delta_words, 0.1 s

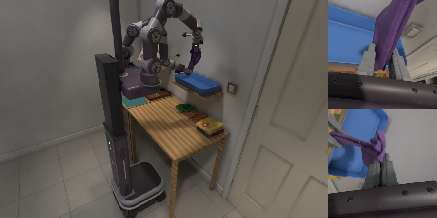R 248 290 1397, 16 74 66, 17 -68 72, 7. L 210 464 1394, 88 41 26, 38 -26 -89, 29. Base. Camera 951, 1 50 86, 100 -2 0

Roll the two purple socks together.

R right 0 tipaway 0 close 1 L right 0 close 7 B500500500
